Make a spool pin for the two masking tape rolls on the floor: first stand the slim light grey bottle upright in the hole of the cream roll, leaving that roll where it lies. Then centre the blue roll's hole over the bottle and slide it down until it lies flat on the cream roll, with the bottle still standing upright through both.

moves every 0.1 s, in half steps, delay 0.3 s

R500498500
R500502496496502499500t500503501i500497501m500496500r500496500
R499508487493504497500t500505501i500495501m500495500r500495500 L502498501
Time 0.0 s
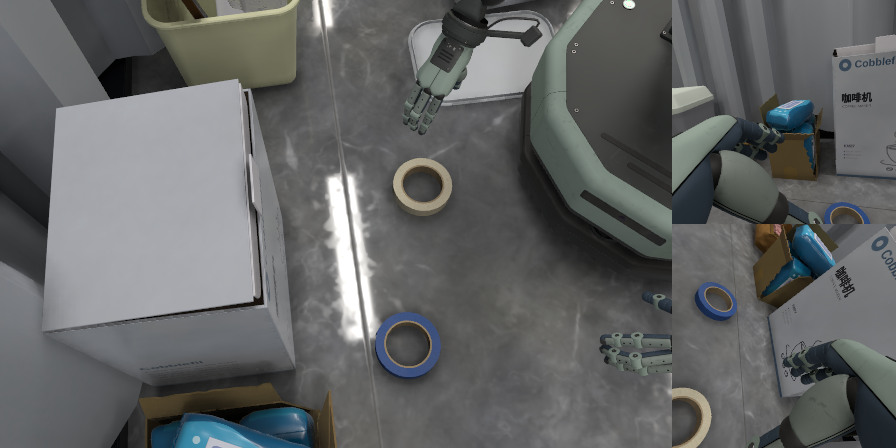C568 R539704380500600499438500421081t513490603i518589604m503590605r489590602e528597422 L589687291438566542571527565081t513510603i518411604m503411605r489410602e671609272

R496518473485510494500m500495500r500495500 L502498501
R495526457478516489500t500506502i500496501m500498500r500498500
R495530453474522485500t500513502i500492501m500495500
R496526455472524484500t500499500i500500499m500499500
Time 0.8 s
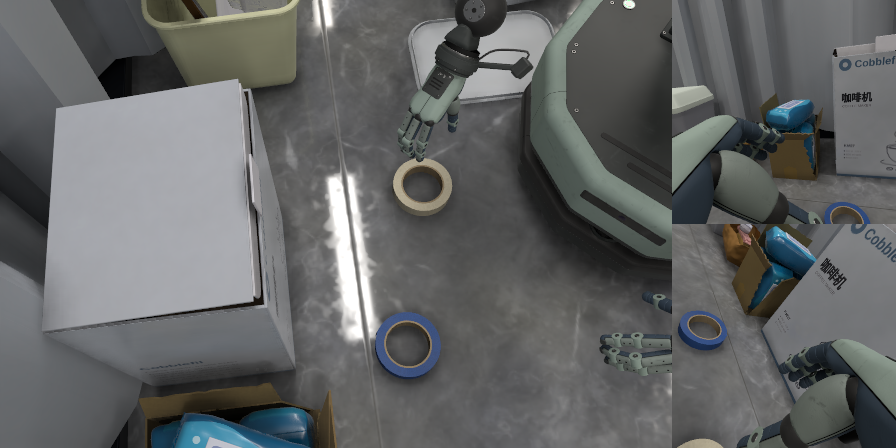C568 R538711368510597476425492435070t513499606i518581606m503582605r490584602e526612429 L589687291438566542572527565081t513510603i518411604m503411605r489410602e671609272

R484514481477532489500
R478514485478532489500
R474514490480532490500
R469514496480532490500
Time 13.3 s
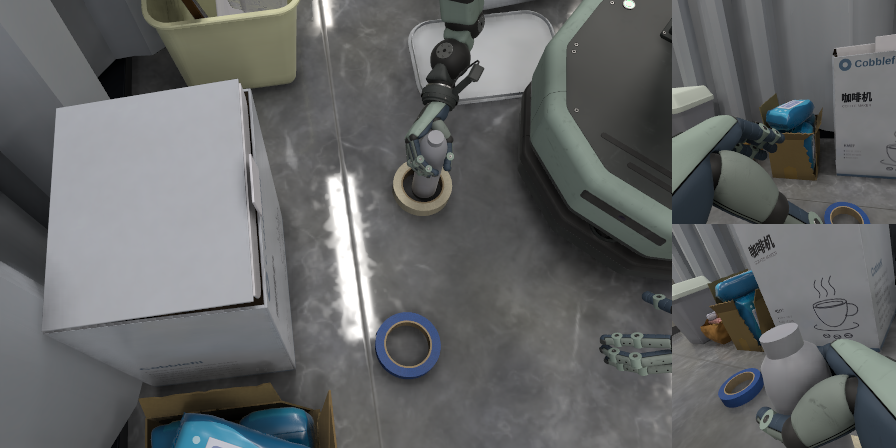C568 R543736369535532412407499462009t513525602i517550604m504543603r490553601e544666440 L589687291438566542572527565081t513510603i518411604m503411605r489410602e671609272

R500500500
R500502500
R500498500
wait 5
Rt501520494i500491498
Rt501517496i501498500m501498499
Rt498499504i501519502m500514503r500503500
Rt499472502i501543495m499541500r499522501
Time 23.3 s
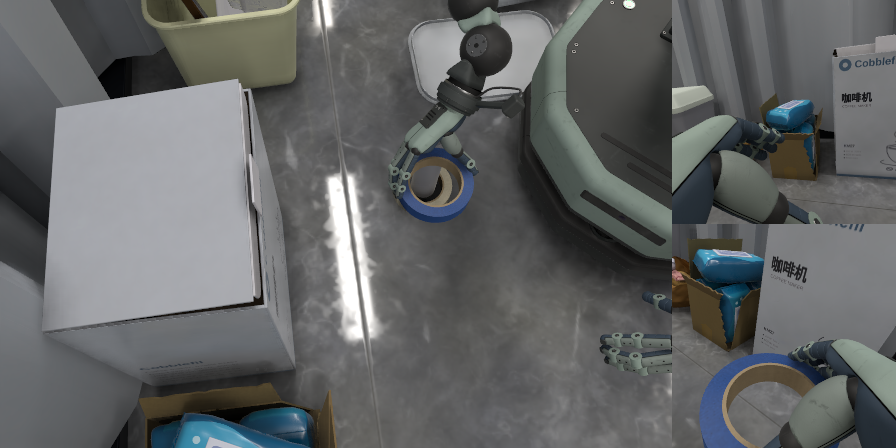C568 R536707351517580443405499470081t514477597i518596601m503595603r490593601e532638444 L589687291438566542572527565081t513510603i518411604m503411605r489410602e671609272

R509530579
R505542552500498500500i499475505m501486502
R504542523
R502530507
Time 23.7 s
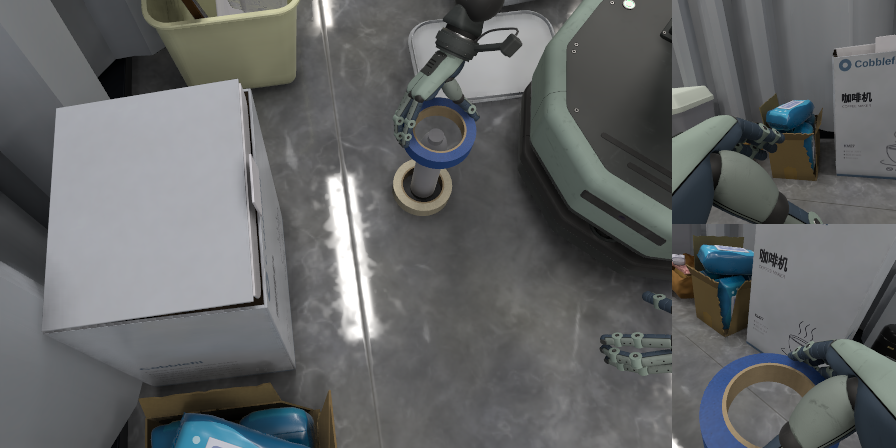C568 R539708372521580444407499463081t514477597i518596601m503595603r490593601e539624457 L589687291438566542572527565081t513510603i518411604m503411605r489410602e671609272

hold
hold
hold
R501510503
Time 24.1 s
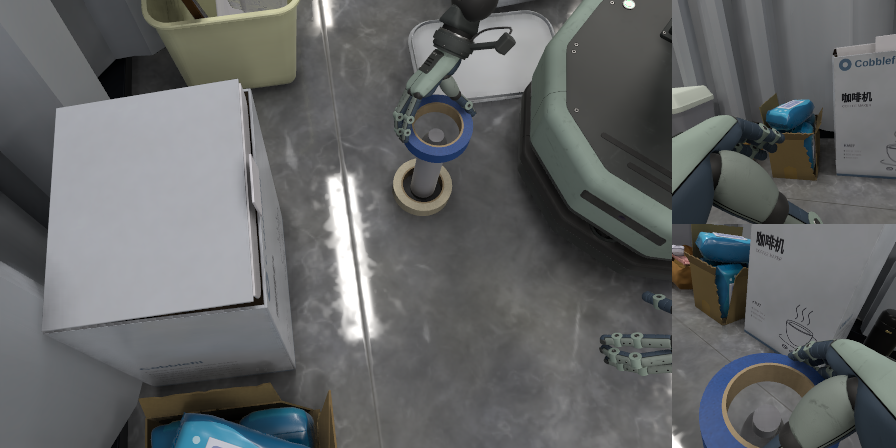C568 R539715377522580443407499463081t515477597i518595601m503594603r490593601e538627456 L589687291438566542572527565081t513510603i518411604m503411605r489410602e671609272

R502524505499500502500
R503540503497500503500
R502552501
R502566501
R502574501e501564475
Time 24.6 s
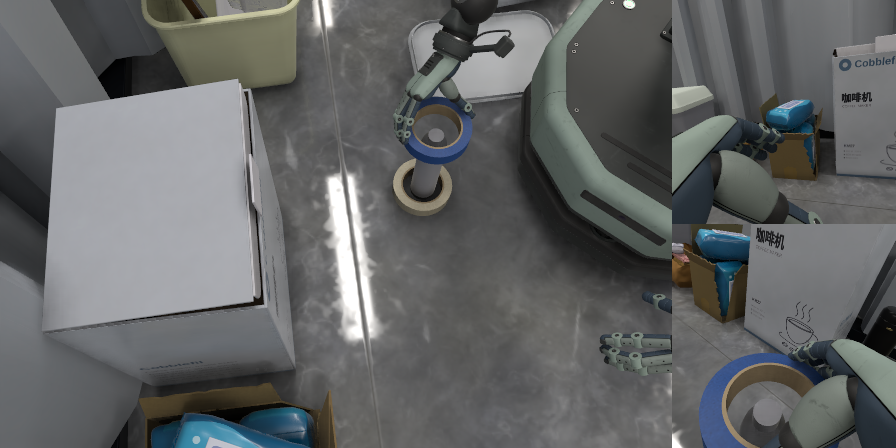C568 R539718377521580443407498463081t515477597i518595601m503594603r490593601e538630455 L589687291438566542572527565081t513510603i518411604m503411605r489410602e671609273

R502578501e508568475
R504580501t494515505i499475506e510568474
R502578501e512566470
R502576501e516562472
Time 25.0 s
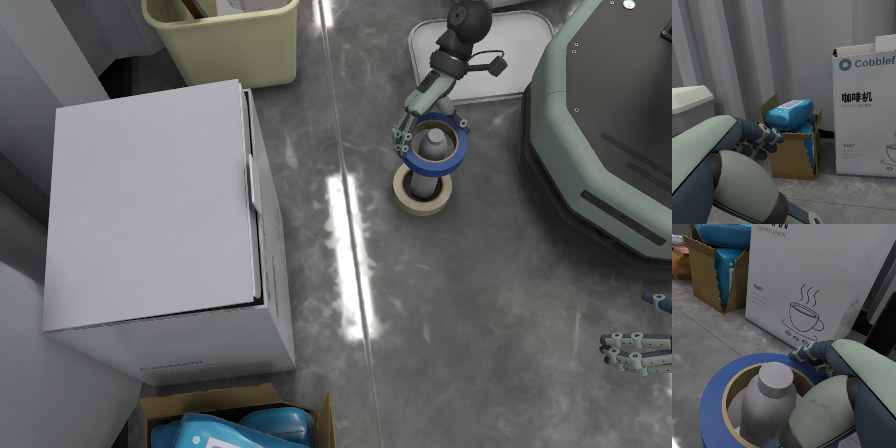C568 R540731377521579442407497463081t515477597i518595601m503594603r490593601e537642450 L589687291438566542572527565081t513510603i518411604m503411605r489410602e671609272

R502568501
R500560500
R500548500
R500538500
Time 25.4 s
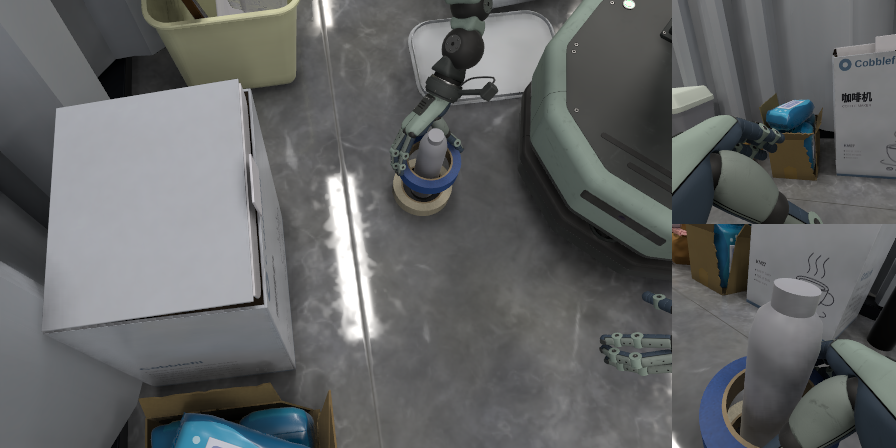C568 R540748378521579442407497463081t514477597i518596601m503594603r490593601e539655444 L589687291438566542572527565081t513510603i518411604m503411605r489410602e671609272

R500526500
R502516501
R502508501
Rm501485503
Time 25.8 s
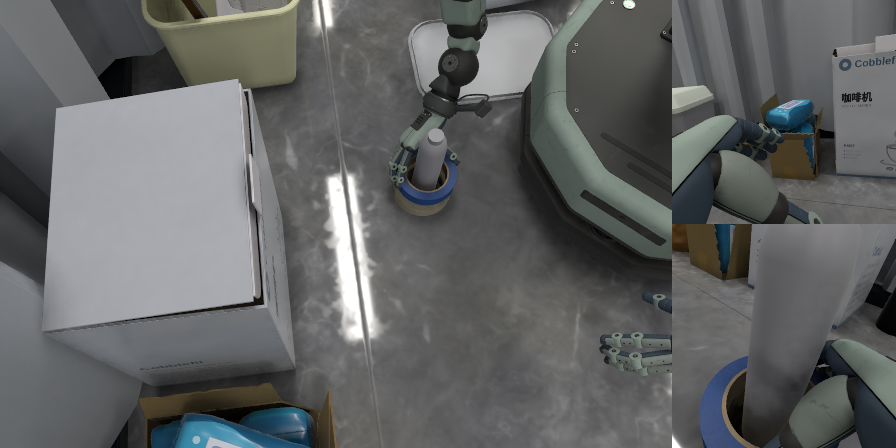C568 R540759377521579442407497463081t514477597i518596601m503594603r490593601e543664439 L589687291438566542572527565081t513510603i518411604m503411605r489410602e671609272

hold
hold
Rt497508504i500487504m501493501r500495502
Rt500499500i500500501m500500499r500500501
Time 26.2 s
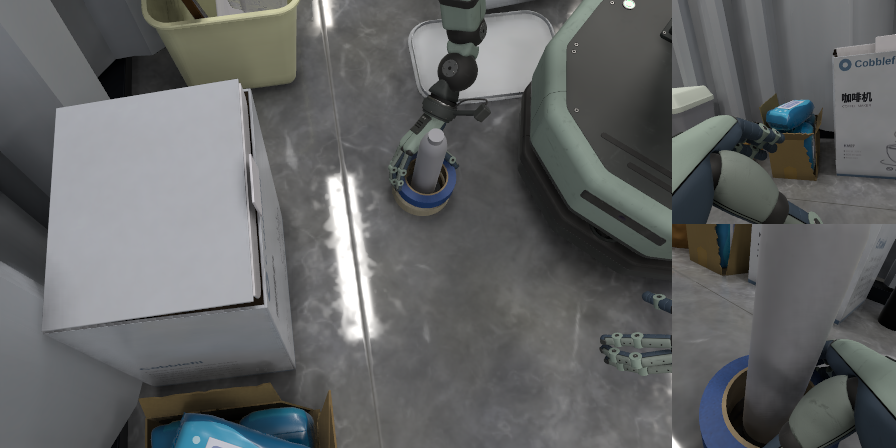C568 R540761377520579442407497463081t514477597i518596601m503594603r490593601e544666438 L589687291438566542572527565081t513510603i518411604m503411605r489410602e671609272

Ri500501500m500501499r500501500
Rt499501500i500500499r500501499
Rt500500499i500499499m500500499r500501499
Rt501500499i500501499m500501499r500501499
Rt498497496i499505495m500505496r500504497
Rt499495494i499506493m500510493r500507495
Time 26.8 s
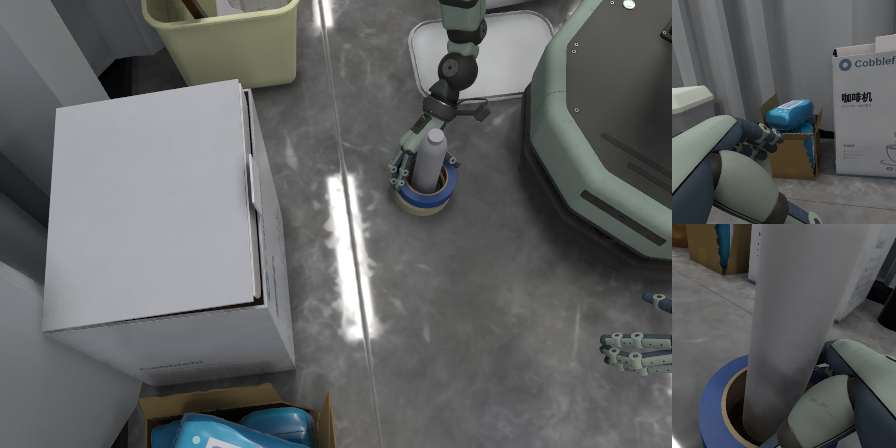C568 R540761378520579442407497463081t515475596i519598600m503596602r490595601e544666439 L589687291438566542572527565081t513510603i518411604m503411605r489410602e671609272

Rt496493491i499511488m500510492r500513489
Rt497496495i500508493m500508494
Rt499499499i500505497
Rt500501502
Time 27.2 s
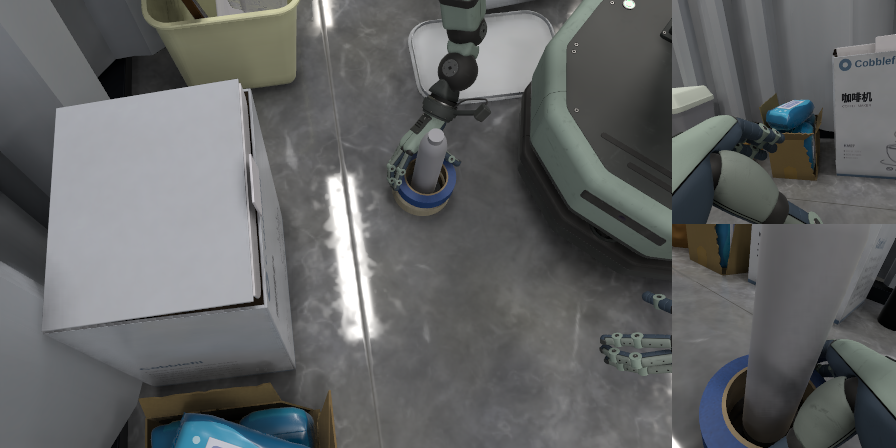C568 R540761378520579442407497463081t515471592i518601597m503601598r490599598e544666439 L589687291438566542572527565081t513510603i518411604m503411605r489410602e671609272

R498490506i500500501
R494474515
R486456531
R482442546
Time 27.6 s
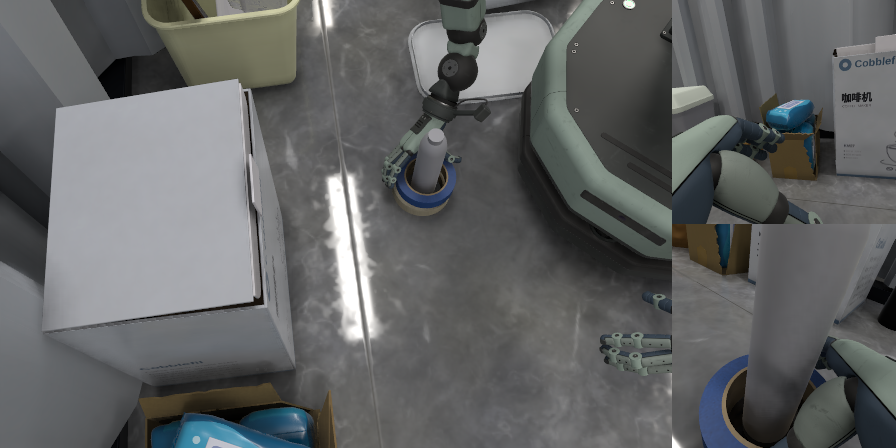C568 R540761377520579442407497463081t513469589i518609590m503609592r490609589e544666438 L589687291438566542572527565081t513510603i518411604m503411605r489410602e671609272

R476438561
R471438572
R471446572
R475454563
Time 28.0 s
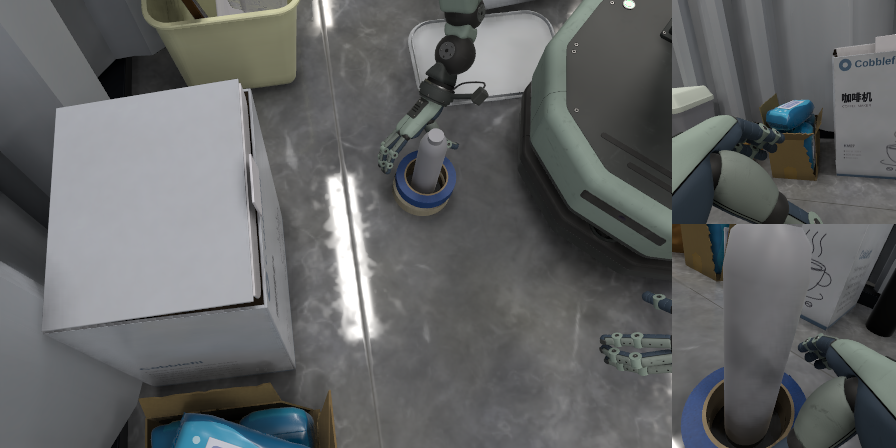C568 R538754384520579443407497463081t513470590i518609591m503609592r490609589e541658443 L589687291438566542572527565081t513510603i518411604m503411605r489410602e671609272

R481464548
R485474537
R490484524
hold
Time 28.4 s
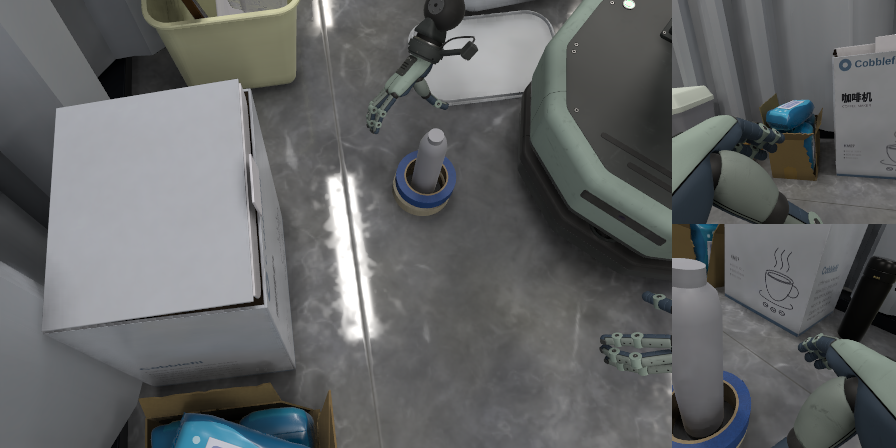C568 R532743398520579442407497463081t513470590i518609591m503609592r490609589e539645451 L589687291438566542572527565081t513510603i518411604m503411605r489410602e671609272

hold
hold
R500498500
hold
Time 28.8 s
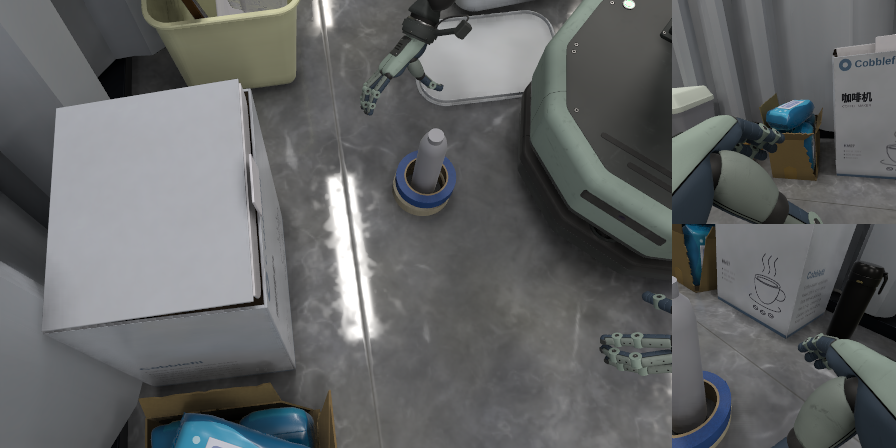C568 R530739403520579442407497463081t513470590i518609591m503609592r490609589e539641453 L589687291438566542572527565081t513510603i518411604m503411605r489410602e671609272

hold
hold
hold
hold
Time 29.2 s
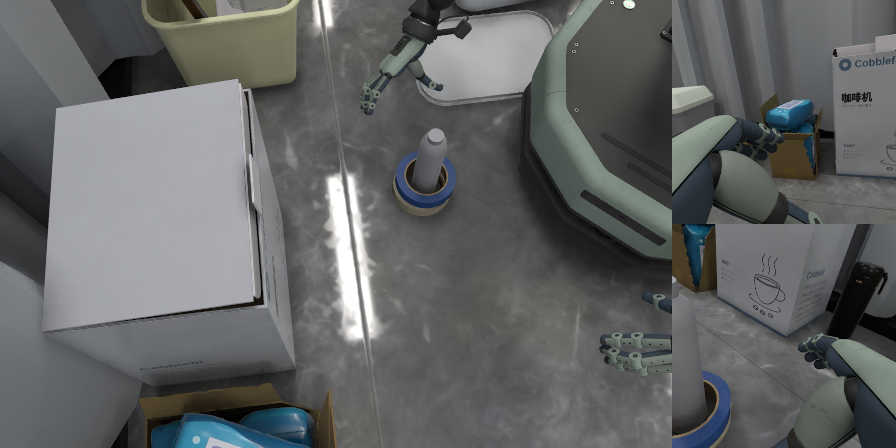C568 R530739403520579442407497463081t513470590i518609591m503609592r490609589e539641453 L589687291438566542572527565081t513510603i518411604m503411605r489410602e671609272

hold
hold
hold
hold
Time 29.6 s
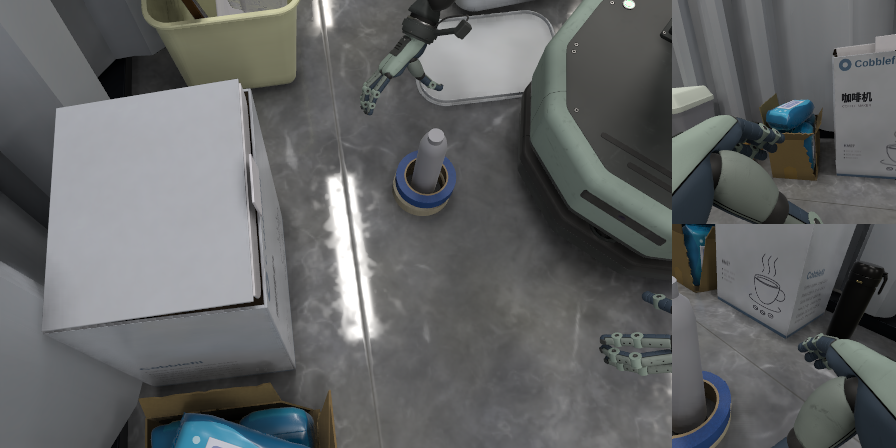C568 R530739403520579442407497463081t513470590i518609591m503609592r490609589e539641453 L589687291438566542572527565081t513510603i518411604m503411605r489410602e671609272

done
